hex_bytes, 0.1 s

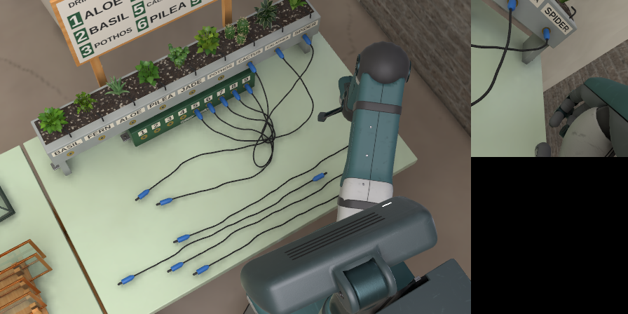R 293 1567 883, 12 99 6, 1 -6 100, 14, tips 18 27 107, 17 67 108, 7 44 74. Base. Camera 1684, -1 91 42, 100 1 0

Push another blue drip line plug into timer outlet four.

78C74F8AA7C26E470BDB1800800800800800800800800800800800800
